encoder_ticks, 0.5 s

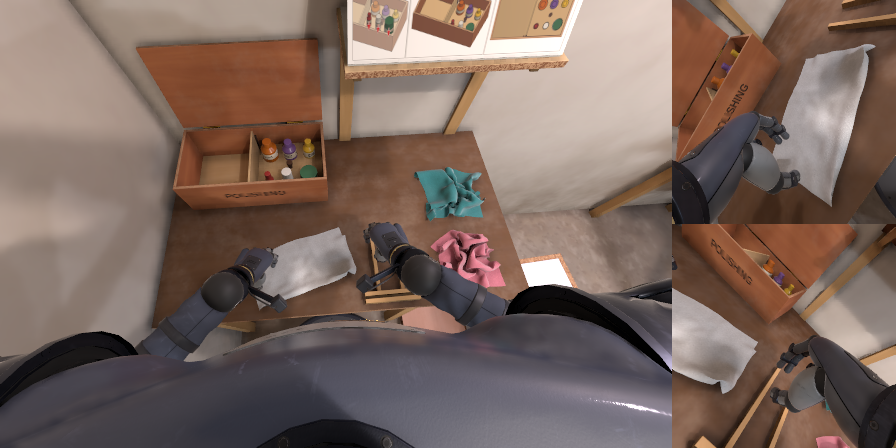R joints -15 35 -41 122 -17 -53 48, 335 -128 106, 12 4 -99, 97 22 13, 30, tips 15 24 125, 24 69 125, 6 69 125, -10 41 66, -21 39 59. L joints -18 34 -35 119 -4 -57 25, 303 162 64, -5 13 -99, -92 39 9, 50, tips 15 -14 124, 24 -79 125, 6 -79 125, -10 -40 66, -21 -39 59. Torso joints 893. Base. Head -6 66. Camera 109 -6 781, 41 -4 -91, -10 -100 0
1875,2451,1580,3441,1858,1444,2599,30,15,24,125,24,69,125,6,69,125,-10,41,66,-21,39,59,1840,2432,1649,3400,2007,1405,2328,50,15,-14,124,24,-79,125,6,-79,125,-10,-40,66,-21,-39,59,893,0,0,2048,1983,2797

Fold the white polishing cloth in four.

1876,2450,1579,3441,1858,1443,2599,30,15,23,124,23,70,126,6,69,125,-10,41,65,-21,39,59,1889,2348,1727,3349,2275,1333,1889,50,15,-15,124,24,-79,125,6,-80,125,-10,-40,66,-22,-39,59,893,0,0,2048,1983,2797
